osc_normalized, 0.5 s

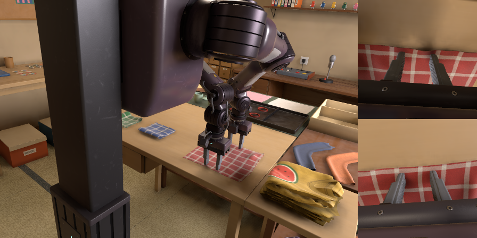R 584 -51 795, 12 0 -99, 2 -100 1, 41. L 371 -62 796, 10 1 -99, -3 100 1, 41. Base. Camera -387 -456 1332, 74 55 -39, 62 -78 6

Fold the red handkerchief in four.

[-0.001, -0.002, -0.031, 0.000, 0.000, 0.000, 0.26, -0.003, 0.001, -0.015, 0.000, 0.000, 0.000, 0.26, 0.000, 0.000, 0.000]
